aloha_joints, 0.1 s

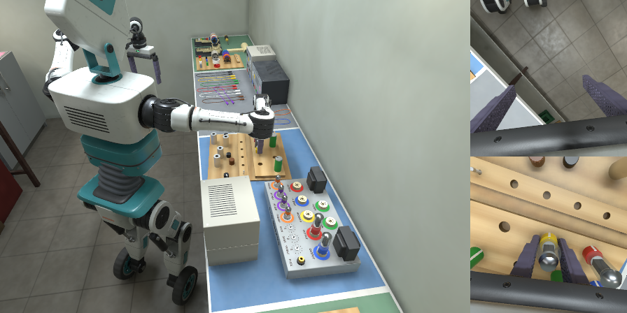R joints 74 74 -88 95 84 -76 78, 428 -448 47, 0 0 -100, 84 55 0, 37. L joints 113 36 -98 92 -71 95 -125, 479 177 283, 0 0 -100, 0 100 0, 128. Torso joints 363. Base. Camera -626 -763 916, 71 29 -64, 38 -93 -1
[1.979, 0.634, -1.717, 1.597, -1.242, 1.660, -2.187, 1.00, 1.284, 1.297, -1.541, 1.651, 1.475, -1.331, 1.354, 0.29, 0.363, 0.000, 0.000, 0.000]

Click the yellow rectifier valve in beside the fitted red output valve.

[1.979, 0.635, -1.717, 1.598, -1.243, 1.660, -2.187, 1.00, 1.292, 1.301, -1.534, 1.657, 1.478, -1.345, 1.355, 0.21, 0.363, 0.000, 0.000, 0.000]
